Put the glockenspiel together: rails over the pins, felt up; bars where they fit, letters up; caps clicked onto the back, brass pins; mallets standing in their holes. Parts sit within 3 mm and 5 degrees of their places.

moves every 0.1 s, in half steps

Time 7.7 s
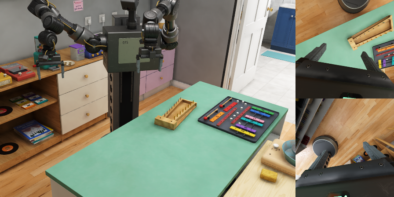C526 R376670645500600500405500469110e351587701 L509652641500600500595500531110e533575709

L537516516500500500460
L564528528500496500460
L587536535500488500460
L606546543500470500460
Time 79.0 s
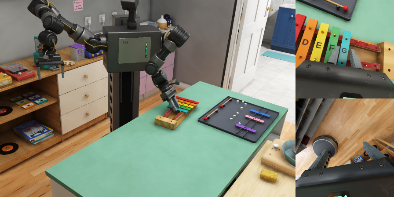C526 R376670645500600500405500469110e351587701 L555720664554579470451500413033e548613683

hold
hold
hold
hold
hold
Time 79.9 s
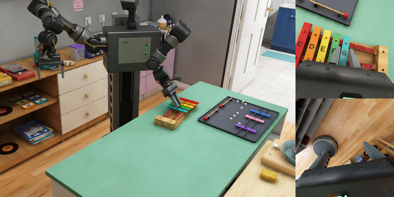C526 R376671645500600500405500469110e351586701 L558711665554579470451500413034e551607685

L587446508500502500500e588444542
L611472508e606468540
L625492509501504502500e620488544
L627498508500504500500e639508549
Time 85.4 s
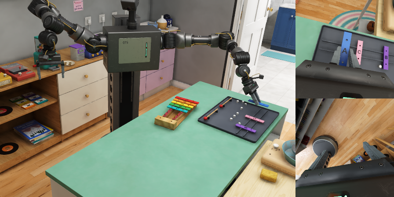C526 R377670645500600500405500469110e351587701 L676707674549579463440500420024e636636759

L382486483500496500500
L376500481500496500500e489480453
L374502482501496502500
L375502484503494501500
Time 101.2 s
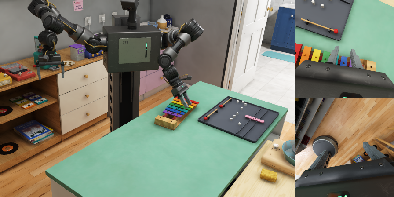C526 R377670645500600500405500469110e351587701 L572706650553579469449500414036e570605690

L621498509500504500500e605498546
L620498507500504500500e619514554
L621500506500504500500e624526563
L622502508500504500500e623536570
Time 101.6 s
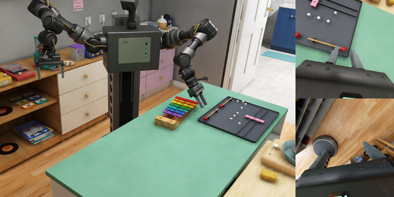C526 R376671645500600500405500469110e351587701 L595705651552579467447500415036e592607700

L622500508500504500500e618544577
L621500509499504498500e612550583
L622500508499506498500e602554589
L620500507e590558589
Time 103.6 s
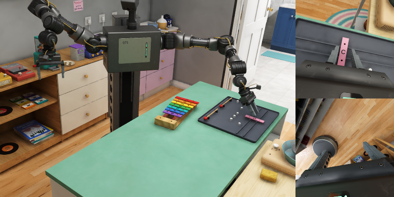C526 R377670645500600500405500469110e351587701 L670718656549579462439500421036e631638739

hold
L499510503
L499522503
L501534502
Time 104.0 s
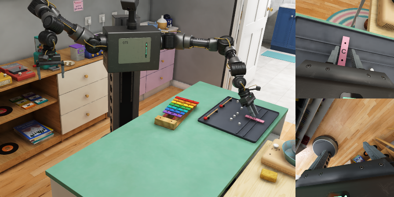C526 R376670645500600500405500469110e351587701 L670720656549579463439500421036e631639739

L502534499
L500528500
L500518500
L500510500
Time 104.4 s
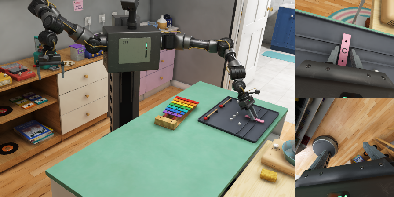C526 R377670645500600500405500469110e351587701 L670725656549579463439500421036e631642737

L500506500
hold
hold
L500500500500500500464
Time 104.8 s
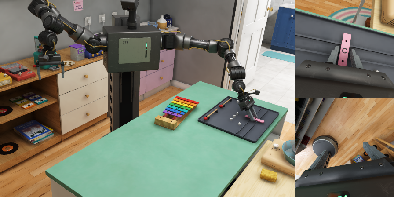C526 R377670645500600500405500469110e351587701 L670726656549579463439500421036e631643737

hold
hold
hold
hold
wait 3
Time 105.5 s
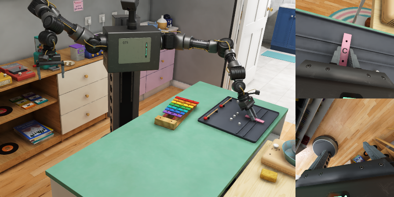C526 R377670645500600500405500469110e351587701 L670726656549579463439500421024e631643737

L500478500
L498454501
L490420499
L476404498500498500500
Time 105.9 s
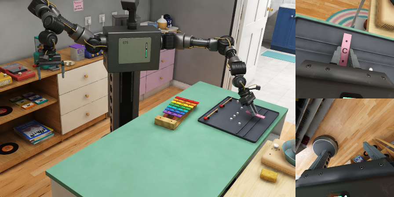C526 R377670645500600500405500469110e351587701 L669716656549579462439500421024e631639739

L440412493
L408440488502496499500e486456480
L384472486503496501500e480466461
L375490484501496502500e474472446
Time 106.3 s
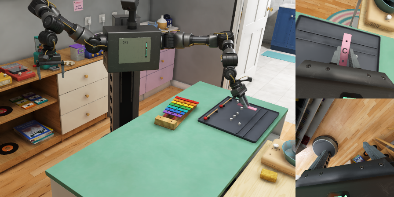C526 R377670645500600500405500469110e351586701 L652705654550579463441500419024e630631737

L372500486501496502500e469484437
L371502484500496500500
L371502484502496499500e448474417
L368502483502496499500e434462409
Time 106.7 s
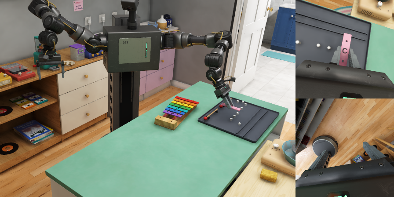C526 R377670645500600500405500469110e351587701 L627705651551579465443500418024e623627724

L368500483503494501500e416448403
L369500485501494502500e400442403
L372500486e390440409
L373500488500496500500e384454414
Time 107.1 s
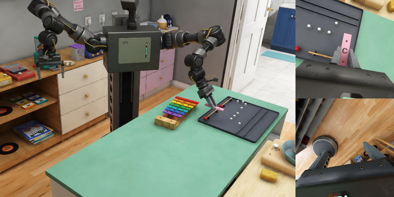C526 R377670645500600500405500469110e351587701 L602705648551579466446500416024e605617706

L372500486500496500500e378464420
L374500485500494500500e374470429
L374500485e368472439
L372500486501496502500e364476449
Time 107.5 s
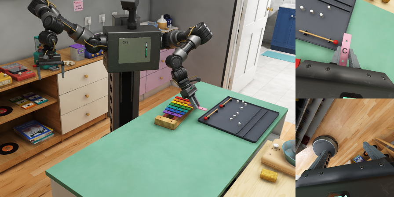C526 R377671645500600500405500469110e351586701 L578705645553579468448500414024e581610692

L374498485501496502500e368486458
L372500486500494500500e364488468
L374500485e368498474
L379504486500498500500e382508480
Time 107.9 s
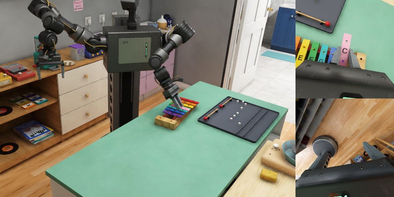C526 R376670645500600500405500469110e351587701 L554705642554578469451500413024e555608686

L403522489
L434542494
L470548496
L490538499
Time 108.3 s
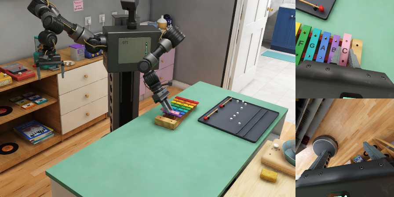C526 R376671645500600500405500469110e351586701 L542712641554579470451500413024e542614682

L500522500
L498510501
L500502500
hold
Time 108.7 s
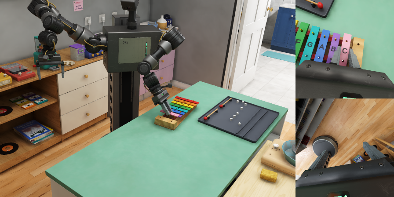C526 R376670645500600500405500469110e351586701 L542715641554579470451500413024e541617681

hold
hold
L500502500
L500504500
L500506500
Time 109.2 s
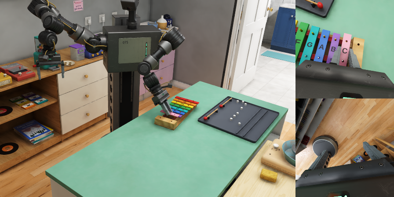C526 R376670645500600500405500469110e351586701 L542715641553579470451500413024e542617681

L502508499
L501510502
L501512502
L501512502
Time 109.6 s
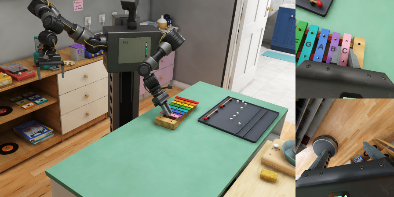C526 R377670645500600500405500469110e351586701 L542717641553579470451500413024e542618681

L500514500
L500514500
L499512498
hold
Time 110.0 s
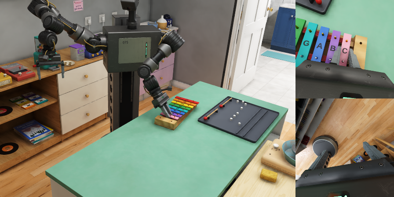C526 R377670645500600500405500469110e351586701 L542719641554579470451500413024e541621680

hold
hold
L500502500501500502510
L500502500501500502503
hold
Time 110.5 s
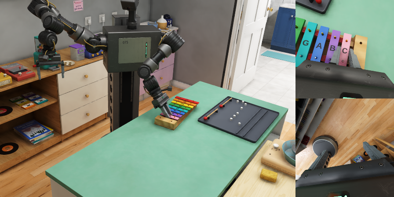C526 R376670645500600500405500469110e351586701 L542720641553579470451500413032e541621680

hold
hold
hold
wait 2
L500478500
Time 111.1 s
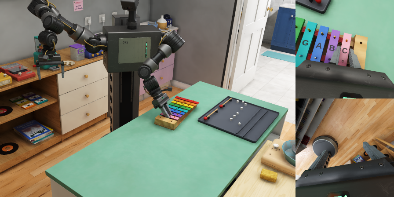C526 R376670645500600500405500469110e351586701 L542720641553579470451500413027e541621680

L504456502
L523430512501500502500e528436521
L546424524503500505500
L576436537506500510500
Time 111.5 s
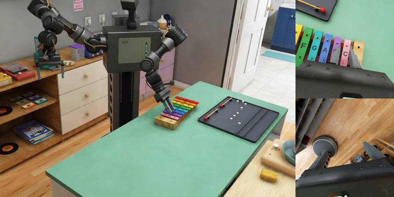C526 R376671645500600500405500469110e351587701 L546709643552580470451500413027e547611684

L597464548509500516500
L610482555510498517500
L611490556511498519500e643470561
L608490556510500517500
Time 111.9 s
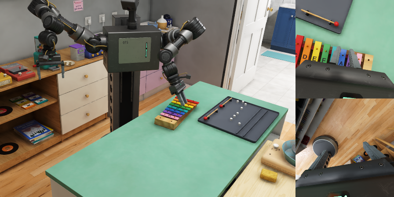C526 R377670645500600500405500469110e351587701 L565703652543587475451499413027e573602693

L609490557510500517500
L609490557510500517500e643510589
L607492554509500516500e632520593
L597492548508500509500
